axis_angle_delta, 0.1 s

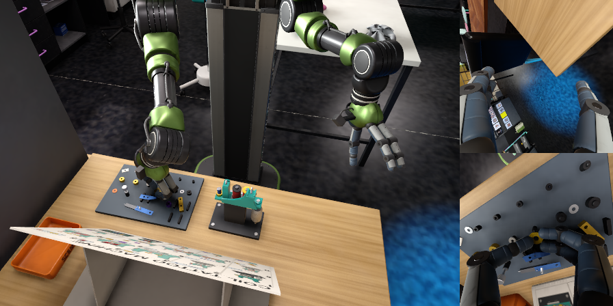R 503 -123 865, -2 -4 -100, 40 92 -4, 7, tips 0 -13 128, 12 12 130, -12 12 130. L 413 403 1008, 61 33 -72, -63 -34 -69, 126, tips 0 75 145, 12 -74 147, -12 -74 147. Base. Camera 952 165 1533, -68 -13 -72, -20 98 1

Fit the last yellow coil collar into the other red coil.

right position: 0.1 0.4 2.7; rotation: -0.03 0.02 1.00 0.7; gripper: 0.5; thumb: 0.0 0.1 -0.1; index: 0.0 -0.1 0.0; middle: 0.0 -0.1 0.0
left position: 0.0 0.0 0.0; index: 0.0 0.0 0.0; middle: 0.0 0.0 0.0
